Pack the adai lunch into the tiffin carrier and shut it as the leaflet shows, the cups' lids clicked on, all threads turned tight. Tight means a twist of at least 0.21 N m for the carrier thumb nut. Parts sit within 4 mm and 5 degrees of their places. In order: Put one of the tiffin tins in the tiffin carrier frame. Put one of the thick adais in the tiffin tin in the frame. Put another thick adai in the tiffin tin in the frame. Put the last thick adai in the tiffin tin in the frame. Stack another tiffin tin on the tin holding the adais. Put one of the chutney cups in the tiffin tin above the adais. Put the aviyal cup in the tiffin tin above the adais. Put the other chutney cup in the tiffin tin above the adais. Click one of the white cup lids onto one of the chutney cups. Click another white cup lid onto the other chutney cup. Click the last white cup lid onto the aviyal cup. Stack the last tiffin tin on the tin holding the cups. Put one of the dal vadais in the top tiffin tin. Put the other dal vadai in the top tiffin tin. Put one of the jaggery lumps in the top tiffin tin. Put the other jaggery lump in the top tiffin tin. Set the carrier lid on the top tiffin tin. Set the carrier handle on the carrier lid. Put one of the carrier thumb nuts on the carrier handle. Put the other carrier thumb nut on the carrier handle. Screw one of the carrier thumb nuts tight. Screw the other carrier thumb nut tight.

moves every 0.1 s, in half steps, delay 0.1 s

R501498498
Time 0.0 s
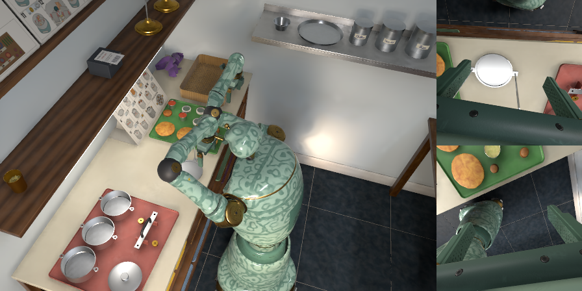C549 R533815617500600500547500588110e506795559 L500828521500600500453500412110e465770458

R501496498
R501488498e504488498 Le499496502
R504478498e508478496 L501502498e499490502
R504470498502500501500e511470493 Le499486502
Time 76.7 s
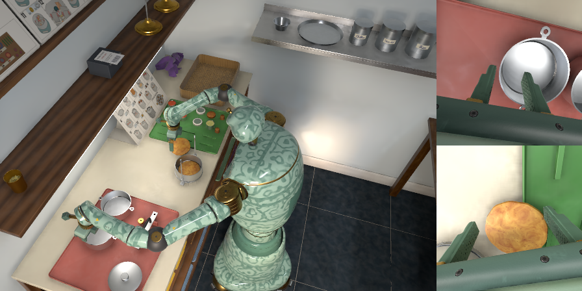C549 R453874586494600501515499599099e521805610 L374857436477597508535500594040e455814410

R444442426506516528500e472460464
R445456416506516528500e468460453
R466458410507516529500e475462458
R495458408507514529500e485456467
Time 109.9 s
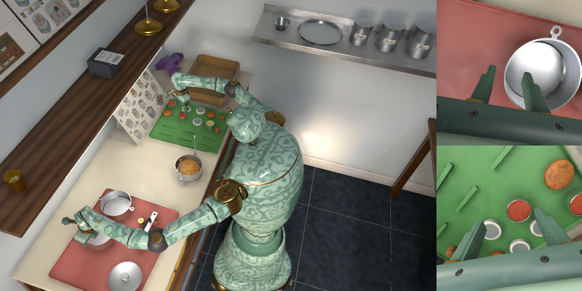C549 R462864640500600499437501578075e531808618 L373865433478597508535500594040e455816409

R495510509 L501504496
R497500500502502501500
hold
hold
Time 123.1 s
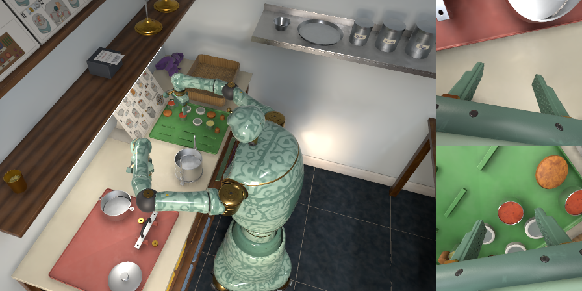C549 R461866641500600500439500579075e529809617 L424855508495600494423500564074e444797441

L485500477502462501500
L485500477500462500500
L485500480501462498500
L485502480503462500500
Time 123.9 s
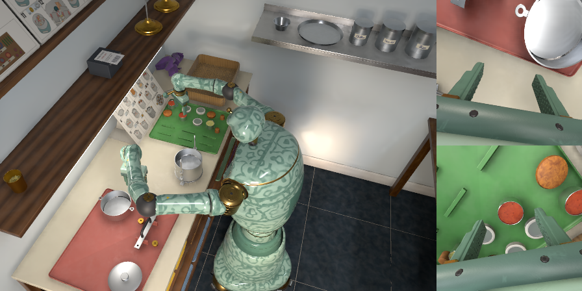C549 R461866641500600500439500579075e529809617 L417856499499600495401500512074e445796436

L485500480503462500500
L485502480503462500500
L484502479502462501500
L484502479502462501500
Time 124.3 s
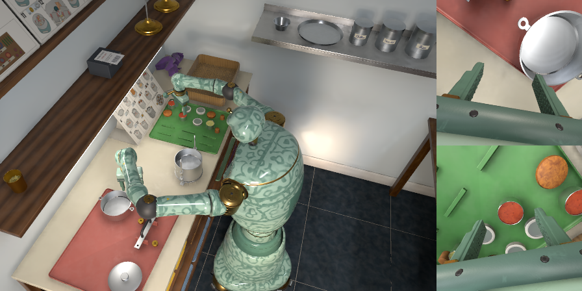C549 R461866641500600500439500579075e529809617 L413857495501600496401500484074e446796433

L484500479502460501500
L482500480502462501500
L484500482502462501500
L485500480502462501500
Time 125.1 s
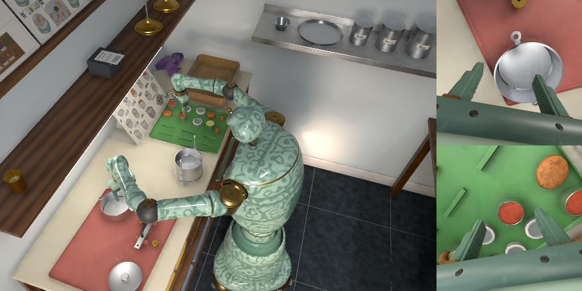C549 R461866641500600500439500579075e529809617 L406858487500600500423500436074e447795429

R515532510 L490500490502478501500e501490498
Le501494498
L501498498
L501498498500500500500
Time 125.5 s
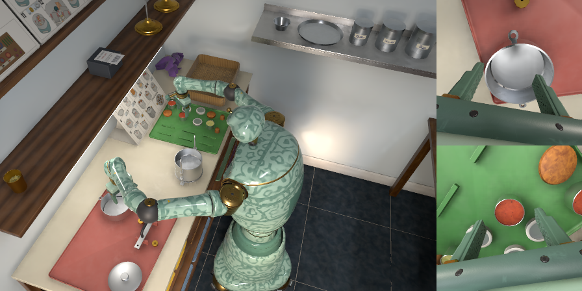C549 R463871643500600500439500579075e532812619 L404858486500600500433500426074e447794428

R500502500500500500494
R500518500
R500536500
R500544500
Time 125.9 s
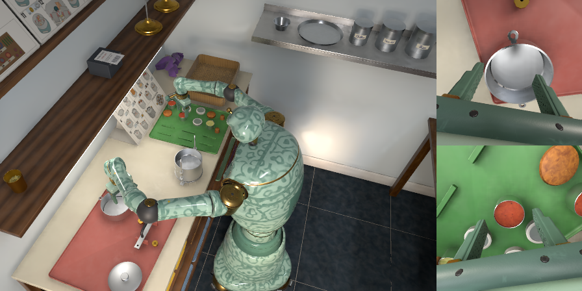C549 R463875643500600500439500579069e531814618 L404858485500600500433500426074e447794428

R500538500
R501524498
R501510498
R500504500
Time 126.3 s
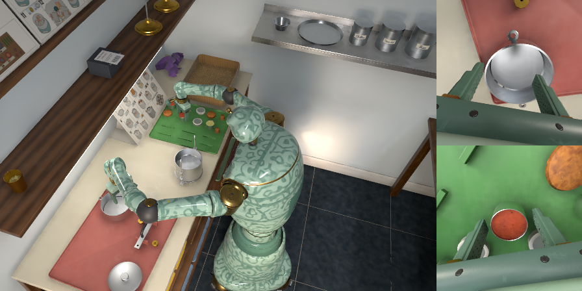C549 R463881643500600500439500579069e530817617 L404858485500600500433500426074e447794428

L501500498
hold
R501498498500500500476
hold
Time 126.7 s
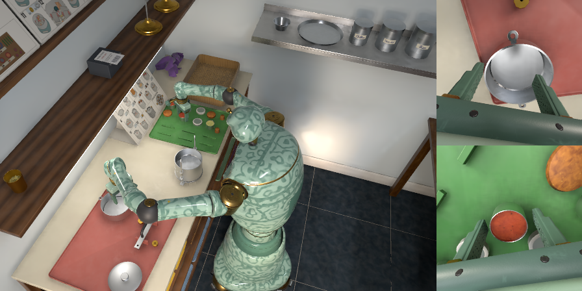C549 R463882643500600500439500579069e530817617 L404858485500600500433500426074e447794428

hold
hold
R501492498
R502464488500500500495
R502436473
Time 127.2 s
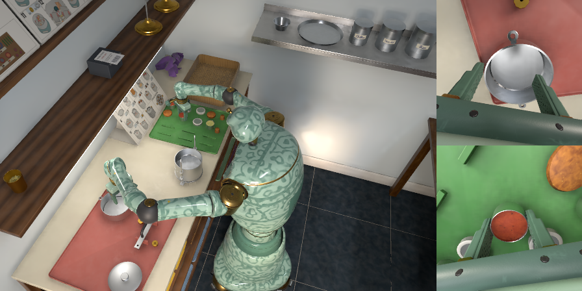C549 R463881642500600500439500579049e531816618 L404858485500600500433500426074e447794428

R503434443e525460520
R504450413e522464518
R503460396e512470510
R502464393498498499500
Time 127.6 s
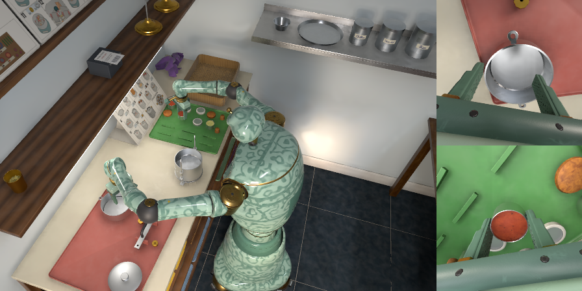C549 R463870631500600501439499579049e535810621 L404858485500600500433500426074e447794428

R502466393
R504466392
R503466389
R502466390
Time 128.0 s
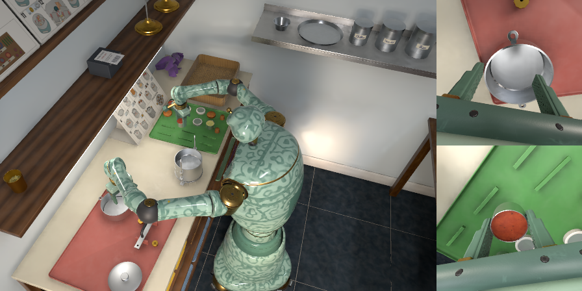C549 R463862607499600501438499579049e534803620 L404858485500600500433500426074e447794428

R502466390
R502466390
R504466392
R507468394
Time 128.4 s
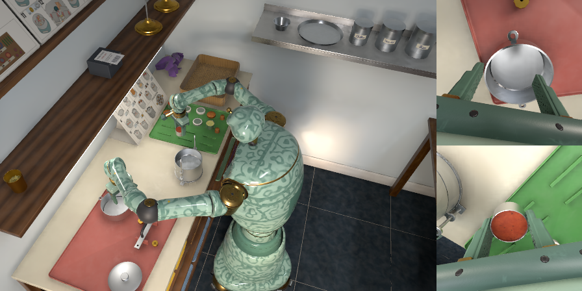C549 R463855584500600501438499579049e527797615 L404858485500600500433500426074e447794428

R515472393
R528478396
R549490406
R566502417498498499500
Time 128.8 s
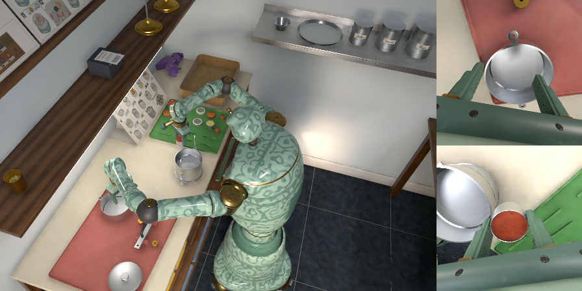C549 R467850562499600501438499579049e522791608 L404858485500600500433500426074e447794428

R574512439
R571518457
R545512480
R518504494
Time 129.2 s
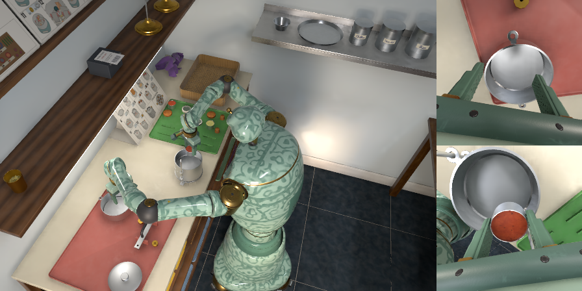C549 R480853551499600500438499578049e522790608 L404858485500600500433500426074e447794428

hold
hold
R503516500
R504534498
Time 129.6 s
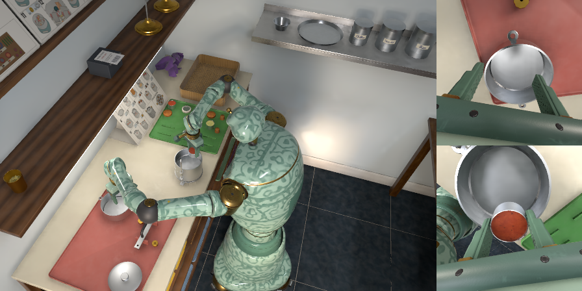C549 R482853550500600500438500578049e523790609 L404858485500600500433500426074e447794428

R504552498
R503560500
R502552501
R500534500
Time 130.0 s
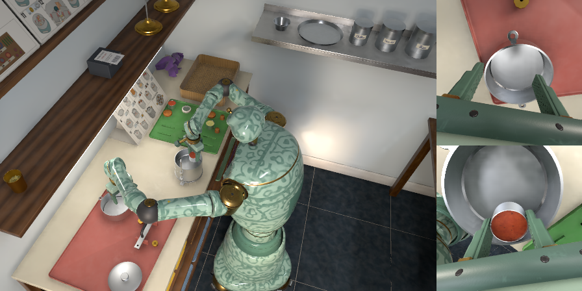C549 R482864550500600500438500578049e521796609 L404858485500600500433500426074e447794428

R501514498
hold
R501500498
hold
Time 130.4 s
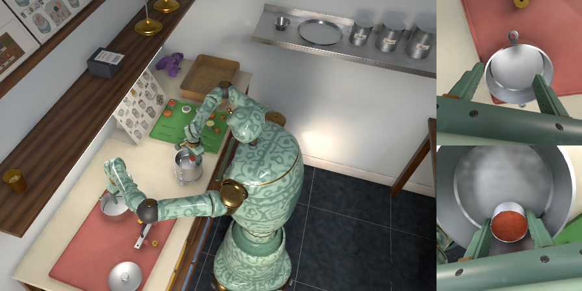C549 R482868550500600500438500578049e521799609 L404858485500600500433500426074e447794428

R500500500500500500510
R500500500500500500509
hold
R503498500
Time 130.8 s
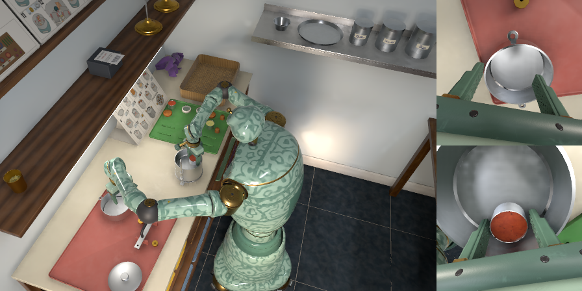C549 R482868550500600500438500578058e521800609 L404858485500600500433500426074e447794428

R503492500
R500460500
R497426503500502500500
R484408513500508500500
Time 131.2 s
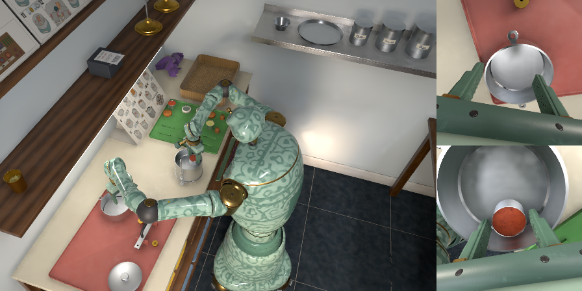C549 R482863550500600500438500578058e521797609 L404858485500600500433500426074e447794428

R465410523500516500516
R440442541501520498500
R428478560501522498500
R447508581500524500500
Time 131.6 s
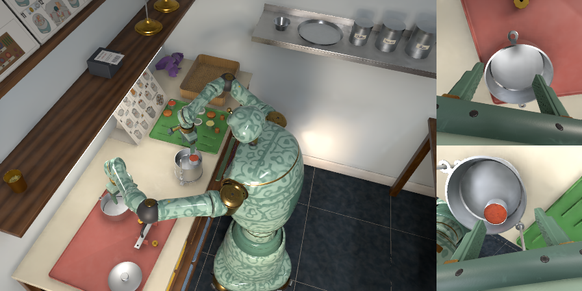C549 R473848556500600500447500585074e523786608 L404858485500600500433500426074e447794428

R480526597502526501500
R516534604502524501500
R537534600502524501500
R549532595500524500500
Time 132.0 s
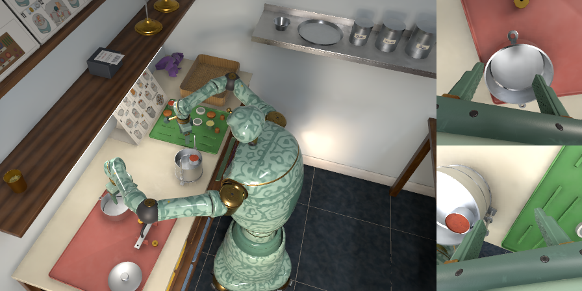C549 R471853577500600500463500593074e529790615 L404858485500600500433500426074e447794428

R558532594500524500500
R563532590500524500500
R563532588500524500500
R561532586501516498500
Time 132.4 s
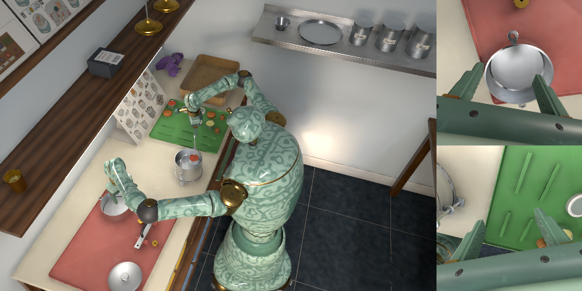C549 R483860596500600499480501598074e545795626 L404858485500600500433500426074e447794428

R563532588501508498500
R563532588
R561530586
R556528580
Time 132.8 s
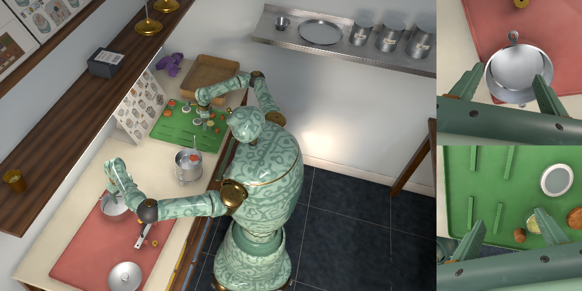C549 R496867615500600499486501599074e563801633 L404858485500600500433500426074e447794428

R548524568
R528514541
R511504515
hold
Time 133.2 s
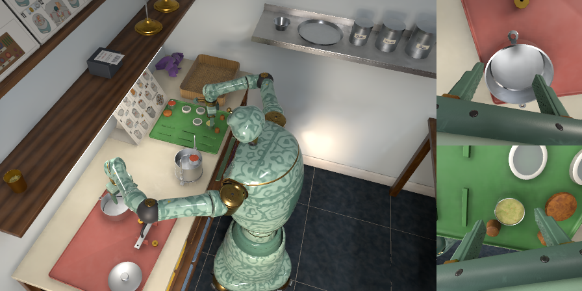C549 R504871627500600499486501599074e575804634 L404858485500600500433500426074e447794428

R500498497502500501500
R500498500
hold
R500502500500502500494
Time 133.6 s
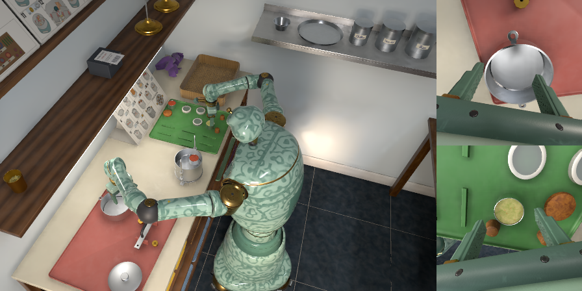C549 R504871627500600500486500599074e575804634 L404858485500600500433500426074e447794428

R498520499
R497538497500500500500
R498544499
R500540500
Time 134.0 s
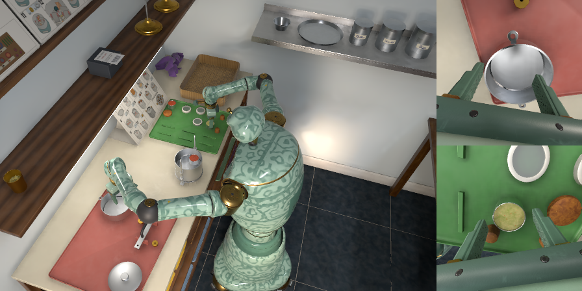C549 R504878627500600500486500599068e574807634 L404858485500600500433500426074e447794428

R503526500
R501512498
hold
hold
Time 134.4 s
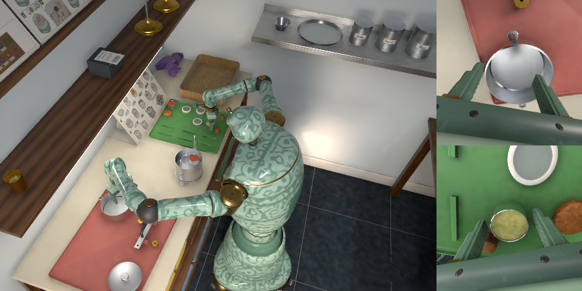C549 R504882627500600500486500599068e573808634 L404858485500600500433500426074e447794428

R502498501500500500476
hold
hold
hold
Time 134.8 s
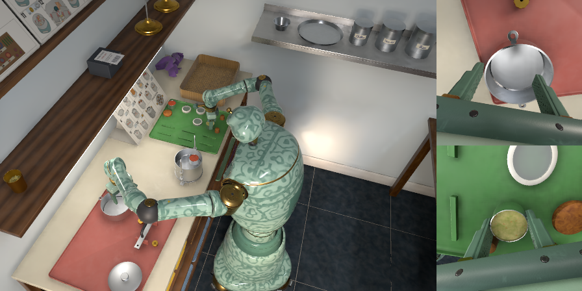C549 R504882627500600500486500599049e573808634 L404858485500600500433500426074e447794428

R500494497
R493464489500506500500
R482434478500512500500
R464432452500516500500
R448448428500520500500e435468491
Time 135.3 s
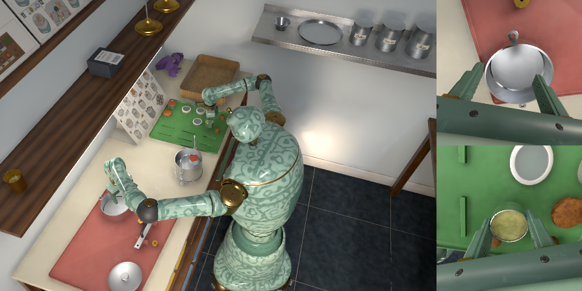C549 R502875625500600500491500600049e572806634 L404858485500600500433500426074e447794428

R438460415498524499500e422466485
R435462413498524499500e417464478
R439462411500524500500
R444462410500524500500
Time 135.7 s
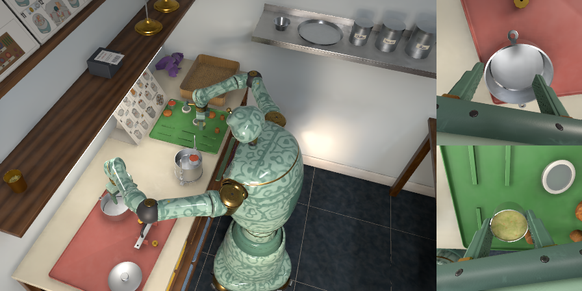C549 R488864606500600500509500600049e552797629 L404858485500600500433500426074e447794428

R450462407500522500500
R454462405500522500500
R460464400499524502500
R466464397499524502500
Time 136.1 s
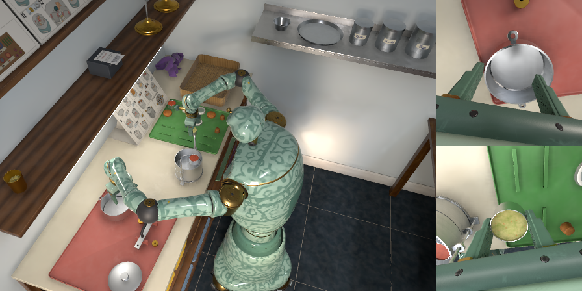C549 R478858589501600501524499597049e540791623 L404858485500600500433500426074e447794428

R471462396499516502500
R476464397500508500500
R478470391500504500500
R478482394
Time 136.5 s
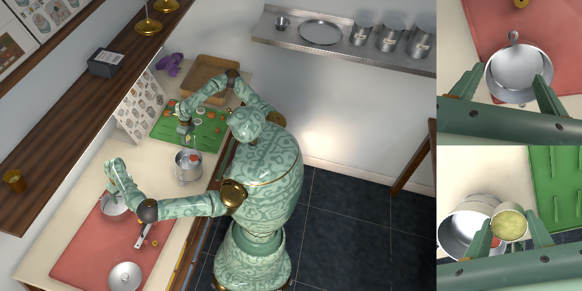C549 R471850567500600500536499593049e527783611 L404858485500600500433500426074e447794428

R485512418
R490538443
R496532471
R499512492
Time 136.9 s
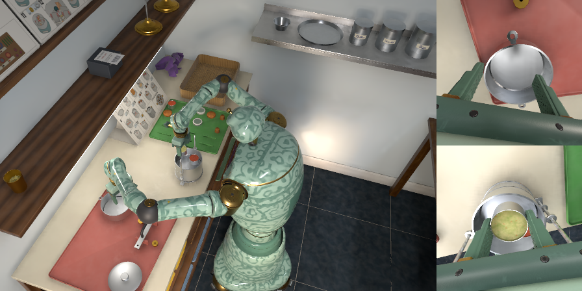C549 R467853548501600501537499593049e516783598 L404858485500600500433500426074e447794428

hold
hold
hold
hold
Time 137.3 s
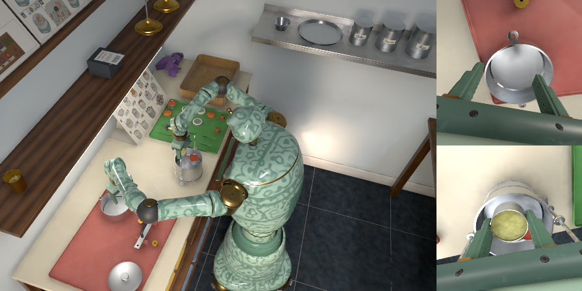C549 R467853548500600500537500593049e516783598 L404858485500600500433500426074e447794428

hold
R502500501
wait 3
R501514498
R501532496
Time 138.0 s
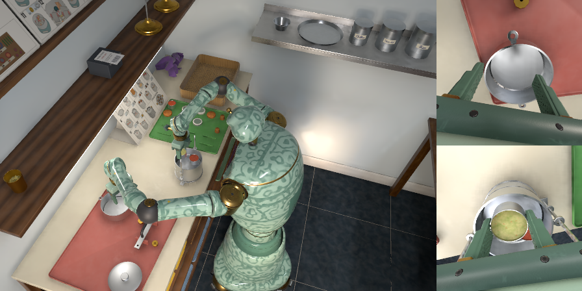C549 R467854548500600500537500593049e516784598 L404858485500600500433500426074e447794428

R500552497
R501558498
R503548500
R503532500
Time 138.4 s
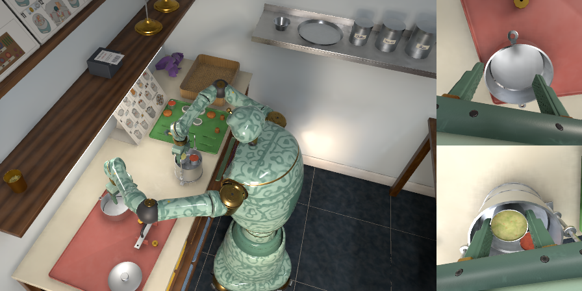C549 R467865547500600501537499593049e514791598 L404858485500600500433500426074e447794428

R501514498
hold
hold
R502500501498500499510
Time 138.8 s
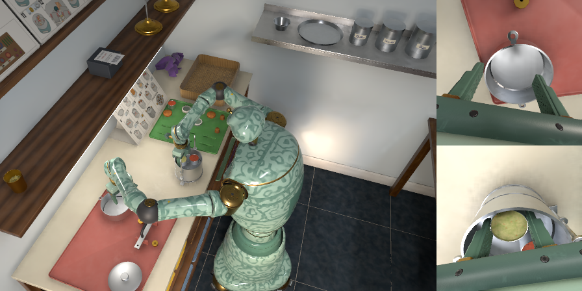C549 R467868547500600500537500593049e514792598 L404858485500600500433500426074e447794428

R502500501500500500509
hold
R501498498500500500500
R501492498
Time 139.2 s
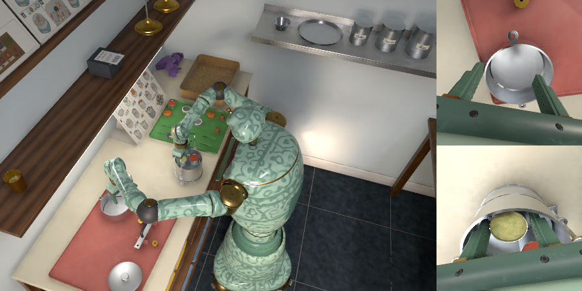C549 R467868548500600500537500593058e514792598 L404858485500600500433500426074e447794428

R500462500
R500430503500498500500
R501426506500488500500
R502440510500476500521
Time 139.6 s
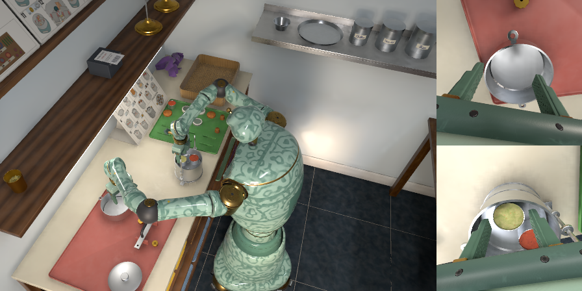C549 R467857548500600500533500594058e516786599 L404858485500600500433500426074e447794428

R502458517500468500500
R501470524500466500500
R501480527500464500500
R502484533500462500500
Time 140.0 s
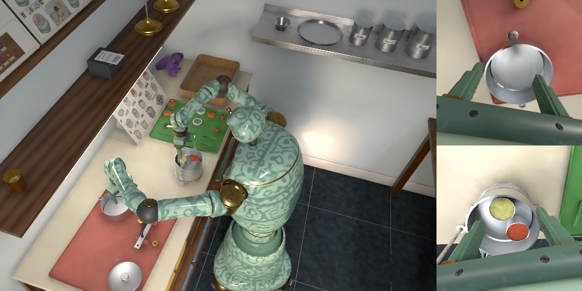C549 R467850553500600500509500600079e519785602 L404858485500600500433500426074e447794428

R502492535500462500500
R502498535500464500500
R502502535502464501500
R500504534502462501500
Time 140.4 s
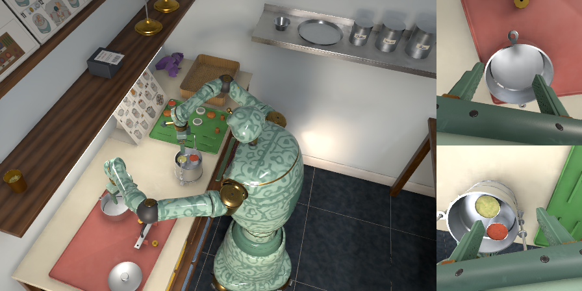C549 R467849559500600500485500599079e521787606 L404858485500600500433500426074e447794428

R502506535500462500500
R502508535500464500500
R502508535500464500500
R502508535500462500500
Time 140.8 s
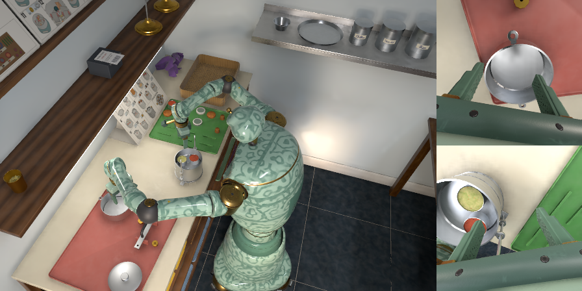C549 R468851568500600500455500589079e525793612 L404858485500600500433500426074e447794428

R502508533500462500500
R500508534502464501500
R500508534502464501500
R502508535500464500500
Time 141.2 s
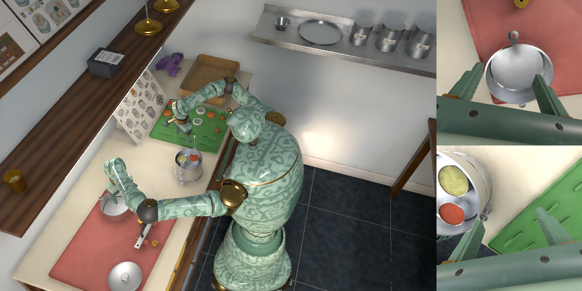C549 R468852574500600500435500576079e527797614 L404858485500600500433500426074e447794428

R502508535500462500500
R502508535502462501500
R502508535502464501500
R502508535500464500500
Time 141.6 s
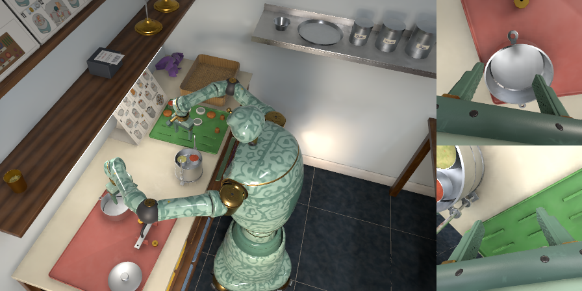C549 R468855583500600500415500552079e531802618 L404858485500600500433500426074e447794428

R502508535500462500500
R502508533500462500500
R502506533500464500500
R502508535502464501500
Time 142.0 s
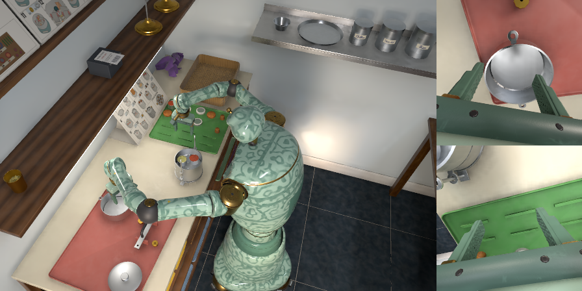C549 R468856590501600500404501527079e533806620 L404858485500600500433500426074e447794428

R502508535500464503500
R502508533500466500500
R501504521500478500500
hold
